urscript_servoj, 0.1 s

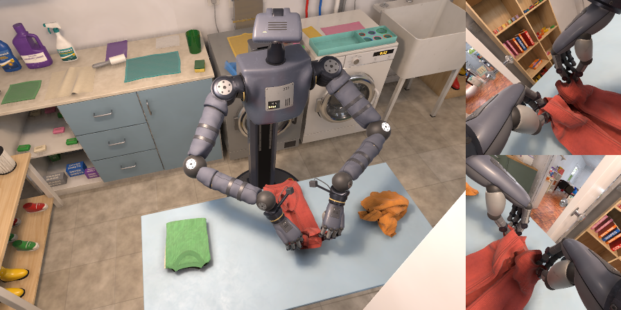R joints 55 36 -70 90 46 -45 35, 612 -89 78, 5 18 -98, 91 41 12, 0, tips 18 44 122, 24 58 126, 4 58 126, -13 51 121, -27 53 109. L joints 57 29 -74 89 40 -47 42, 607 27 79, 6 -18 -98, -89 43 -13, 0, tips 16 -46 121, 22 -59 125, 4 -56 124, -13 -52 122, -27 -54 109. Torso joints 731. Base. Camera 1116 -384 1237, -65 11 -75, 23 97 -6
servoj([0.9540, 0.6318, -1.2266, 1.5791, 0.7975, -0.7885, 0.6129]) # right
rq_move(255) # right
set_thumb([0.018, 0.044, 0.122]) # right
set_index([0.024, 0.058, 0.126]) # right
set_middle([0.004, 0.058, 0.126]) # right
set_ring([-0.013, 0.051, 0.121]) # right
set_little([-0.027, 0.053, 0.109]) # right
servoj([0.9951, 0.5046, -1.2911, 1.5531, 0.7060, -0.8271, 0.7268]) # left
rq_move(255) # left
set_thumb([0.016, -0.046, 0.121]) # left
set_index([0.022, -0.059, 0.125]) # left
set_middle([0.004, -0.056, 0.124]) # left
set_ring([-0.013, -0.052, 0.122]) # left
set_little([-0.027, -0.054, 0.109]) # left
set_torso([0.731])
set_base([0.000, 0.000, 0.0000])

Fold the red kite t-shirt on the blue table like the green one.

servoj([0.9374, 0.6736, -1.2090, 1.6782, 0.7479, -0.8145, 0.6675]) # right
rq_move(254) # right
set_thumb([0.019, 0.067, 0.110]) # right
set_index([0.020, 0.040, 0.119]) # right
set_middle([0.004, 0.048, 0.121]) # right
set_ring([-0.013, 0.051, 0.122]) # right
servoj([0.9871, 0.5425, -1.2830, 1.6503, 0.6650, -0.8565, 0.7773]) # left
set_thumb([0.018, -0.066, 0.111]) # left
set_index([0.020, -0.041, 0.118]) # left
set_middle([0.005, -0.050, 0.122]) # left
set_ring([-0.013, -0.053, 0.122]) # left
set_little([-0.027, -0.055, 0.109]) # left
set_base([0.000, 0.000, -0.0001])
